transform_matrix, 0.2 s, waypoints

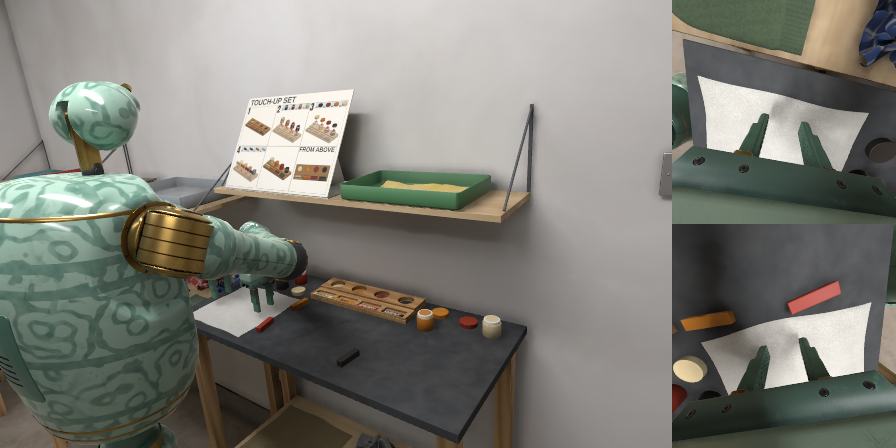R 461 58 36, -1 0 -100, -100 0 1, 42. L 455 246 37, 0 1 -100, 100 1 0, 42. Base. Camera -308 -874 613, 74 61 -28, 61 -79 -9
right matrix: 0.004 -1.000 -0.010 0.461 -1.000 -0.004 0.000 0.058 0.000 0.010 -1.000 0.036; gripper: 0.042
left matrix: -0.006 1.000 -0.005 0.455 1.000 0.006 0.006 0.246 0.006 -0.005 -1.000 0.037; gripper: 0.042
base: 0.000 0.000 0.000

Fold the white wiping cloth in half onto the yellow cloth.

right matrix: 0.013 -1.000 -0.010 0.463 -1.000 -0.013 0.000 0.059 0.000 0.010 -1.000 0.023
left matrix: -0.012 1.000 -0.007 0.456 1.000 0.012 0.005 0.248 0.006 -0.007 -1.000 0.023
